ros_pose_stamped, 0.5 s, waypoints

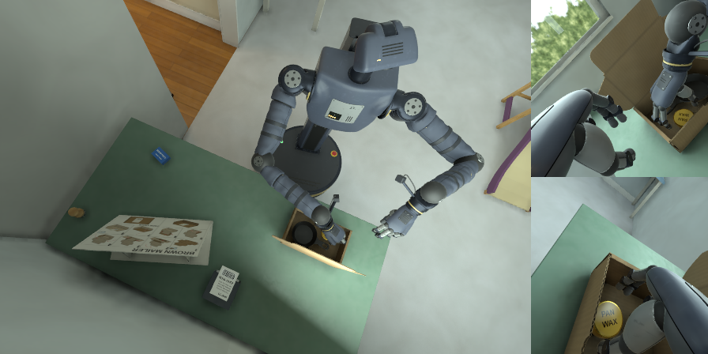R 561 92 840, 0 0 -100, 39 92 0, 76, tips 15 1 124, 24 92 126, 6 92 125, -10 41 65, -22 40 58. L 521 221 1021, 18 -11 -98, -85 49 -21, 39, tips 15 -20 124, 24 -74 125, 6 -74 125, -10 -41 66, -21 -40 59. Base. Camera 719 -230 1981, -29 -1 -96, -22 97 5
right_pose: {position: {x: 0.5610, y: 0.0920, z: 0.8399}, orientation: {x: -0.201, y: -0.980, z: -0.001, w: 0.000}}
right_gripper: {position: 0.0763}
right_thumb: {thumb_x: 0.0151, thumb_y: 0.0008, thumb_z: 0.1245}
right_index: {index_x: 0.0237, index_y: 0.0920, index_z: 0.1256}
right_middle: {middle_x: 0.0063, middle_y: 0.0921, middle_z: 0.1255}
right_ring: {ring_x: -0.0101, ring_y: 0.0408, ring_z: 0.0645}
right_little: {little_x: -0.0218, little_y: 0.0395, little_z: 0.0584}
left_pose: {position: {x: 0.5213, y: 0.2213, z: 1.0207}, orientation: {x: -0.498, y: 0.861, z: -0.092, w: 0.051}}
left_gripper: {position: 0.0389}
left_thumb: {thumb_x: 0.0149, thumb_y: -0.0199, thumb_z: 0.1243}
left_index: {index_x: 0.0237, index_y: -0.0735, index_z: 0.1253}
left_middle: {middle_x: 0.0058, middle_y: -0.0741, middle_z: 0.1249}
left_ring: {ring_x: -0.0103, ring_y: -0.0407, ring_z: 0.0659}
left_little: {little_x: -0.0212, little_y: -0.0396, little_z: 0.0590}
base: {forward: 0.0000, left: 0.0000, turn_left: 0.000}

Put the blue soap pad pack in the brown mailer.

right_pose: {position: {x: 0.5515, y: 0.0659, z: 0.9248}, orientation: {x: -0.251, y: -0.968, z: -0.006, w: -0.004}}
right_gripper: {position: 0.0769}
right_thumb: {thumb_x: 0.0152, thumb_y: 0.0004, thumb_z: 0.1244}
right_index: {index_x: 0.0236, index_y: 0.0916, index_z: 0.1256}
right_middle: {middle_x: 0.0063, middle_y: 0.0918, middle_z: 0.1255}
right_ring: {ring_x: -0.0101, ring_y: 0.0408, ring_z: 0.0653}
right_little: {little_x: -0.0218, little_y: 0.0396, little_z: 0.0586}
left_pose: {position: {x: 0.5210, y: 0.2213, z: 1.0207}, orientation: {x: -0.498, y: 0.861, z: -0.092, w: 0.051}}
left_gripper: {position: 0.0395}
left_thumb: {thumb_x: 0.0155, thumb_y: -0.0195, thumb_z: 0.1238}
left_index: {index_x: 0.0230, index_y: -0.0740, index_z: 0.1254}
left_middle: {middle_x: 0.0058, middle_y: -0.0740, middle_z: 0.1250}
left_ring: {ring_x: -0.0103, ring_y: -0.0407, ring_z: 0.0656}
left_little: {little_x: -0.0210, little_y: -0.0396, little_z: 0.0585}
